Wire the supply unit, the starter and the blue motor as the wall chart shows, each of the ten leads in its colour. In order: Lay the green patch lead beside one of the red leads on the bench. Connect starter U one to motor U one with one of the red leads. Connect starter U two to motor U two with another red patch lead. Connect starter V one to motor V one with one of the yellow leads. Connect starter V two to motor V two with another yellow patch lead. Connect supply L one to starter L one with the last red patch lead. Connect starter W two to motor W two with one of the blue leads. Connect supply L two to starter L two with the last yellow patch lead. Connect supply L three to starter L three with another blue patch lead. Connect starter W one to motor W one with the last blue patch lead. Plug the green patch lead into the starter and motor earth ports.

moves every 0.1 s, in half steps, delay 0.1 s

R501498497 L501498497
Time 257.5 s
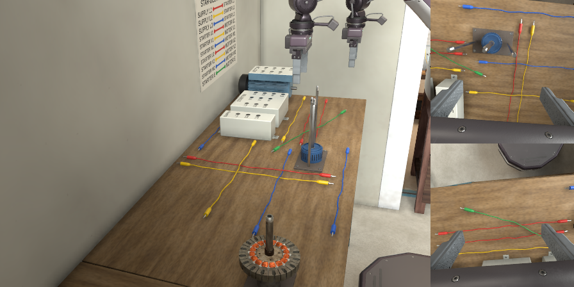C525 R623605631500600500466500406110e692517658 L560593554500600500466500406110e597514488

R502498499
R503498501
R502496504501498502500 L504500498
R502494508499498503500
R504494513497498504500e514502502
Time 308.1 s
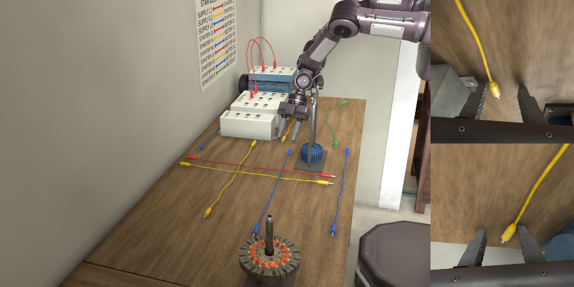C525 R597666710497585553400500496044e648558701 L559665601469585457583502444044e601556580

hold
hold
hold
R502500499500500500460 L502502499503500501460
R502500499500500500460 L502500499503500501460
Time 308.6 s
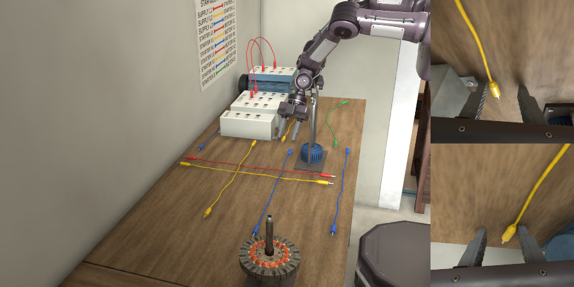C525 R597666710497585553400500496044e648558701 L559665601469585457583502444044e600557580

R502498499500500500460 L502500499500500500460
hold
R502498499500500500468 L500500500501502502460
hold
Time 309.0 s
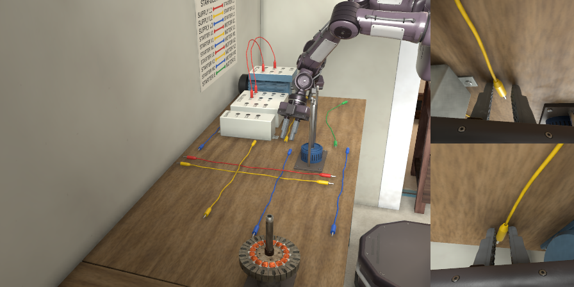C525 R598666710498585553400500496012e648558701 L559666601469585457583502444017e600557580

hold
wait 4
L501500497500500500510
L501500497500500500508
hold
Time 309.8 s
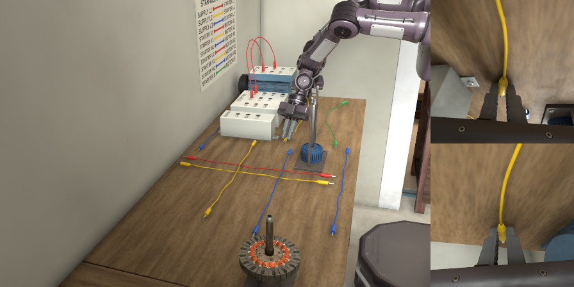C525 R598666710498585553400500496011e648558701 L558666601468585457583503444011e600557579

hold
hold
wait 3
L504492498
L504482500
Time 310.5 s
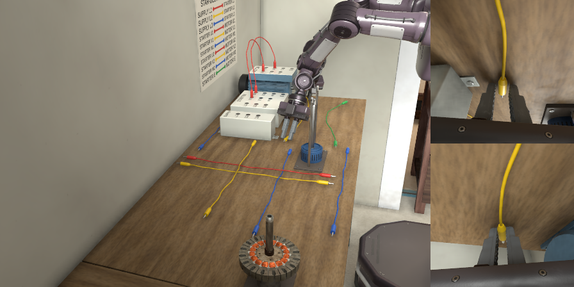C525 R598666710498585553400500496011e648558701 L558665601468585457583503444019e600557579

L504468503
L504458503
L504456503
L505460502
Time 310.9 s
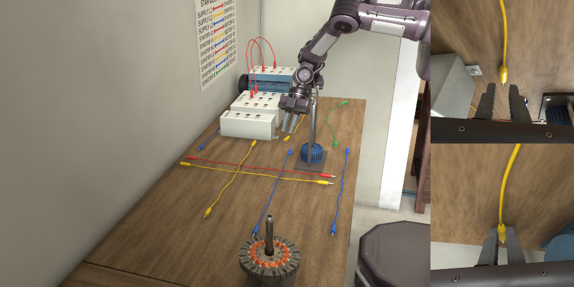C525 R598666710498585553400500496011e648558701 L559660601468585458583503444019e600552578

L505472502
L502482499
R502500499 L502492499
hold
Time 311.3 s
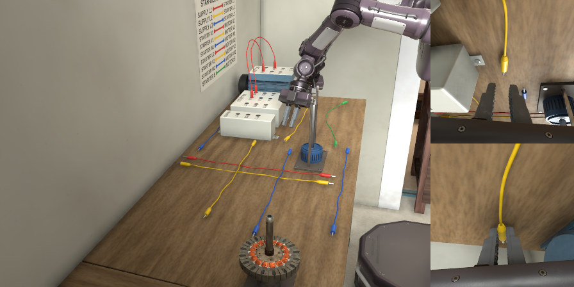C525 R598666710498585553400500496011e648558701 L559653602468585458583503444019e601548577

hold
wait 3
L500498500
hold
hold
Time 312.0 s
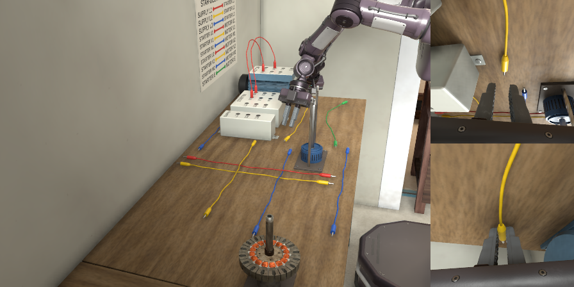C525 R598666710498585553400500496011e648558701 L559653602468585457583503444019e601548577

hold
L505506497500504500525
L507514496500510500500
L508524494500514500500
L509530491500518500500
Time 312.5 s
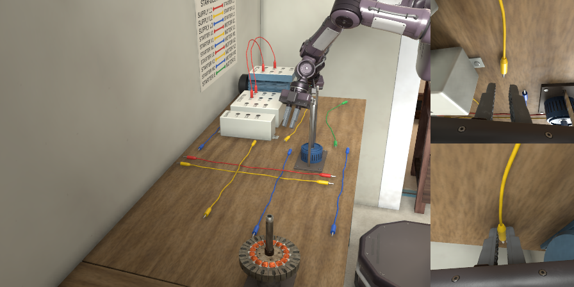C525 R598666710498585553400500496011e648558701 L560655602467585459581503441022e601548577

L510532493500518500500
L510532493502514499500e491524491
L508528494500510500500e490530489
L505524496500506500500e494524492
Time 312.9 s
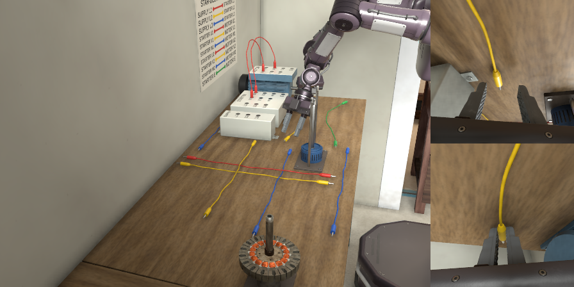C525 R598666710498585553400500496011e648558701 L561661601462585462573503432044e599551575

L502516499500504500500e496522495
L502508499e496522495
L502504499e498512496
hold
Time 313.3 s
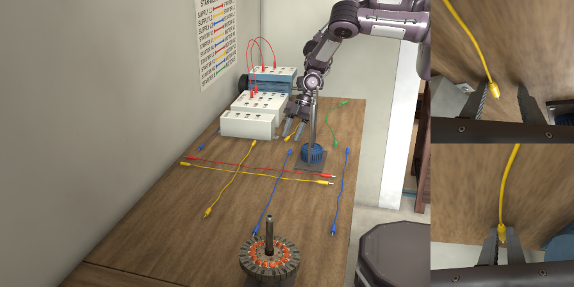C525 R598666710498585553400500496011e648558701 L562665601461585464570502429043e598555573

hold
L502502499502500499460
L502500499502500499460
L502500499501500502460
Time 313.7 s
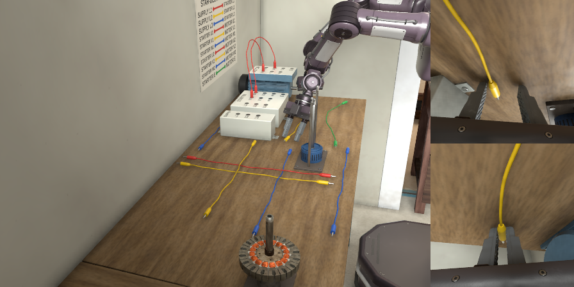C525 R598666710498585553400500496011e648558701 L562666601461585464570502429044e598556573

L502500499501500502460
hold
hold
hold
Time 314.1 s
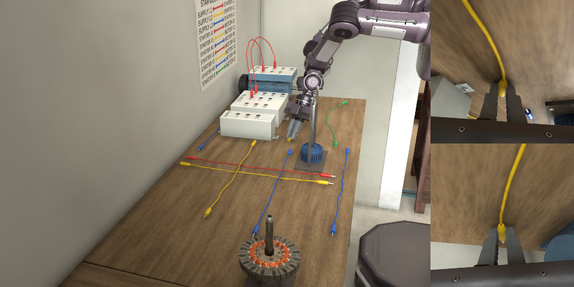C525 R598666710498585553400500496011e648559701 L562666601461585464571503429010e598556573

hold
hold
hold
L502500499500500500510
L502500499500500500509
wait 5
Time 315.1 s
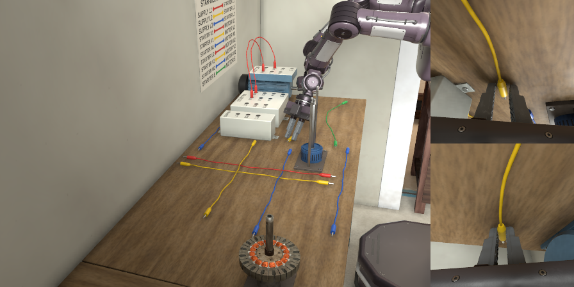C525 R598666710498585553400500496011e648558701 L562666601461585464570503429019e598556573

hold
hold
L501498497
L502492499
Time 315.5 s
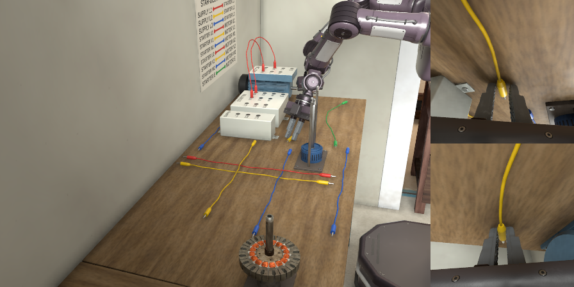C525 R598666710498585553400500496011e648558701 L562666601461585464570503429019e598556573

L502482499
L504468503
L506460504
L508458503
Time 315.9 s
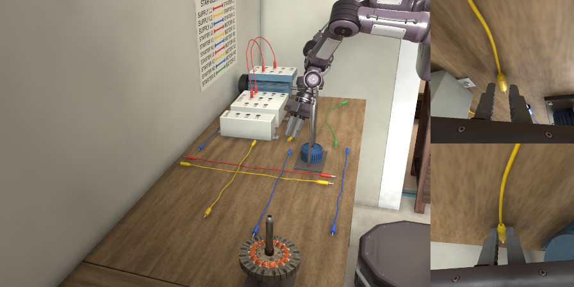C525 R598666710498585553400500496011e648558701 L562662601461585464570503429019e598553572

L505460502
L503472501
L503482501
hold
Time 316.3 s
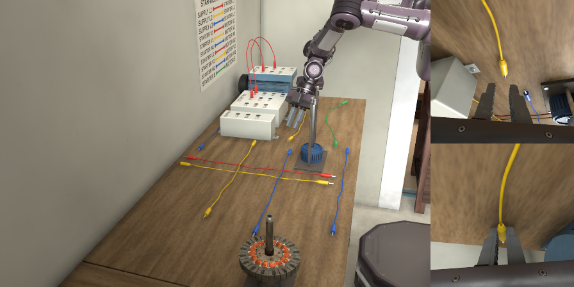C525 R598666710498585553400500496011e648558701 L563654602461585464570503429019e599548571

L502496499
hold
hold
L503510496500502500525
L505522493
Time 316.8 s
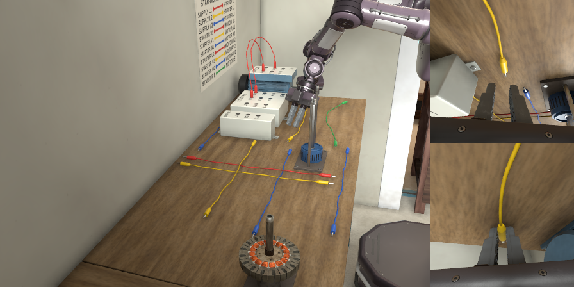C525 R598666710498585553400500496011e648558701 L563653602461585464570503429019e599548571

L508534489500504500500
L508540489
L506540490500504500500
L504534494
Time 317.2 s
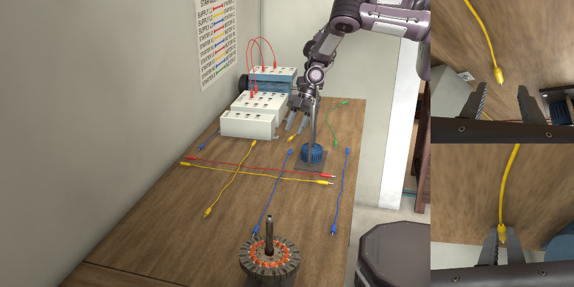C525 R598666710498585553400500496011e648558701 L564660600460585465569502428044e598551571

L503522496
L502512499
hold
L502502499
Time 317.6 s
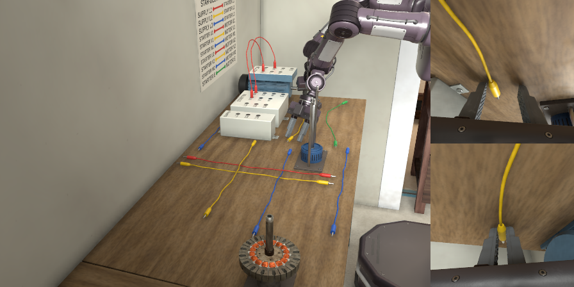C525 R598666710498585553400500496011e648558701 L565666600460585465568502427044e598555572

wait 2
L502502499502500499460
L502500499502500499460
L502500499501500502460
L502500499501500502460
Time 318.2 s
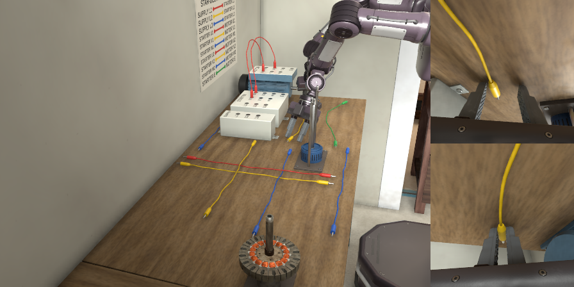C525 R598666710498585553400500496011e648559701 L565666600460585465568502427043e598555571

L500500500500500500472
hold
hold
L501500497
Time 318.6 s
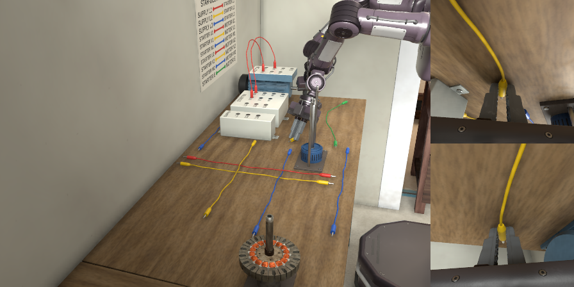C525 R598666710498585553400500496011e648559701 L565666600460585465568502427011e598555572

hold
hold
R502500499500500500510 L501500497500500500510
R502498499500500500507 L501500497500500500507
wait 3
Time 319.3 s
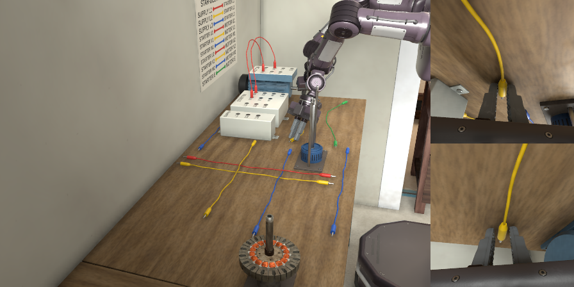C525 R598666710498585553400500496021e648559701 L565666600460585466568503427020e598555572

hold
hold
L501498497
hold
hold
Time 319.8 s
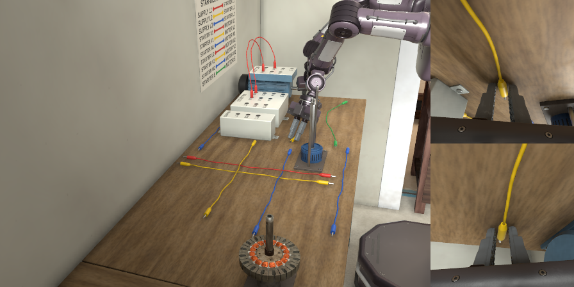C525 R598666710498585553400500496018e648558701 L565666600460585465568502427018e598555571

R501496497 L503498501
R502496495 L506496504499498498500
R503498492 L509498505
R503500492 L509500505499498498500
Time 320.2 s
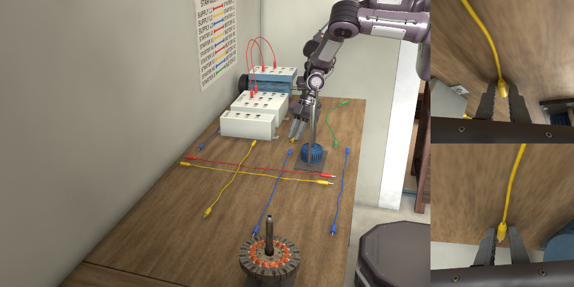C525 R597665709498585553400500496018e648558701 L565665600461585465568501427018e598555572

L506500504496498497500
hold
L502498499500500500500
hold
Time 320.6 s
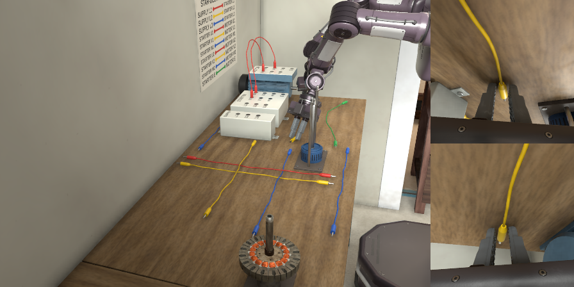C525 R597666709498585553400500496018e647558700 L566665601462585463569499428018e598556574

hold
R502498499500500500482 L502500499500500500482
R502500499
hold
hold
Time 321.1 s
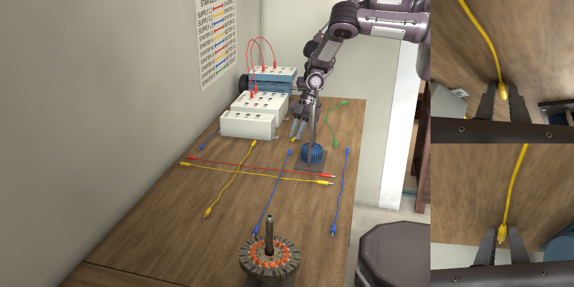C525 R597666709498585553400500496018e647559700 L566666601462585463569500428018e598556574

hold
L501500497
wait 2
R503484492 L505486502
R505466487498502501500 L509468509502496499500
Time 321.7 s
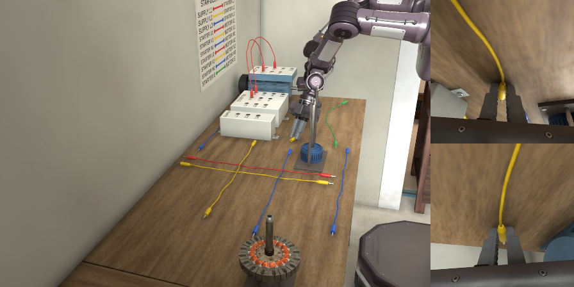C525 R598666709498585553400500496011e647559700 L566666601462585463569500428011e598556574

R509436482487512502500 L513438522510486493500
R516412479477522502500 L513418531515476486500e506448486
R523406482466534503500e548446539 L508414539523466480500e508444485
R528414489459542507500e560450546 L503424543531458476500
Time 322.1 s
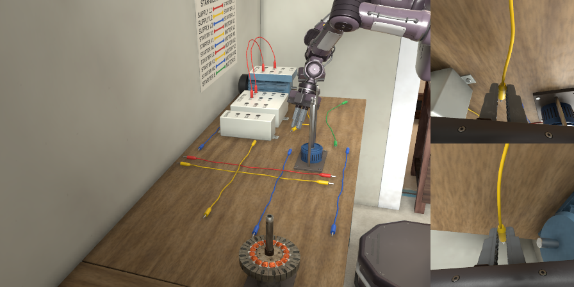C525 R599653705500589545400498504011e652551705 L568654605470589466576500435011e599548571

R528426493454544511500e575468557 L496438542536456478500
R525436497456544515500 L492448537538456482500
R524442499458546518500 L491454536539454485500
R520444499460546522500 L491458536540454487500
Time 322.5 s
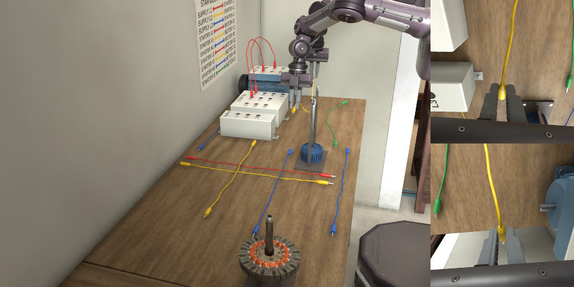C525 R604637703502599514407497536011e669543717 L567640615494599484593500462011e599542563

R512446501461546526500 L488460539542456491500
R501448502465546528500 L485460543542456495500
R487450502468546531500 L483462546542456499500
R475452503471546532500 L480464550544456503500
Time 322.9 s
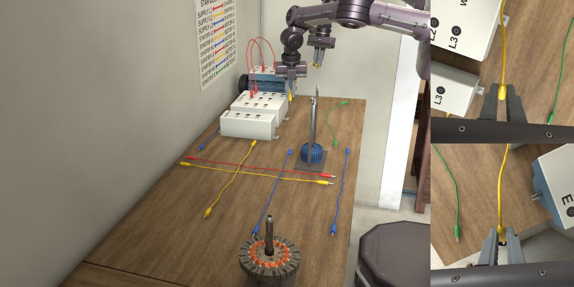C525 R607625704483598487426496567011e691547728 L564631624501599515600499496011e597545549

R461452506474548533500 L476466552544456508500
R448452508477548536500 L472466556543456510500
R433452508481548538500 L470468561543456515500
R419454508484548539500 L466470568543456519500
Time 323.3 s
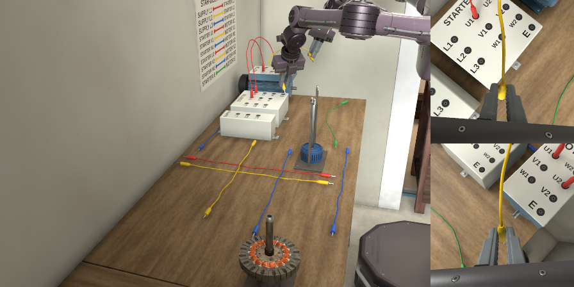C525 R598615706453586480456496590011e705554731 L559623636487589543596499529011e597551537

R405458511488546539500 L464474571540456523500
R394468512493546539500 L458484574539456525500
R391490513494546538500 L456506577536458527500
R393514514498544537500e421512489 L456530573532460529500
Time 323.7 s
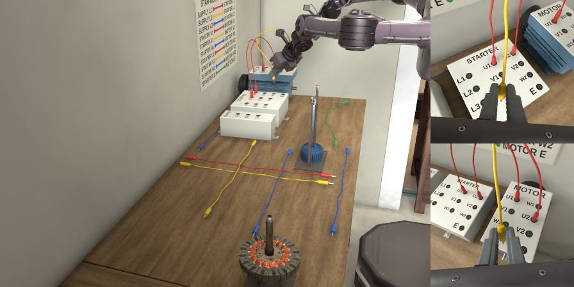C525 R578606709426567494491499600011e702556731 L550618652457569559580500559011e596559538

R418540509502532528500 L465552555520470523500
R446556504503520516500 L477562536512482514500
R475550499502508508500 L490550516506492508500
R492532497502502504500 L498532505
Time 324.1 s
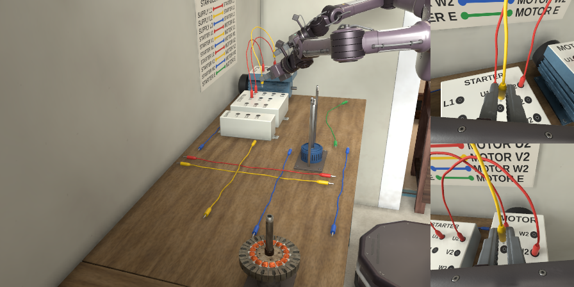C525 R559614712415551514516501599011e689560729 L542628665435551556565499576011e594570551

R500514496 L502514499
L504506498
R501502497
hold
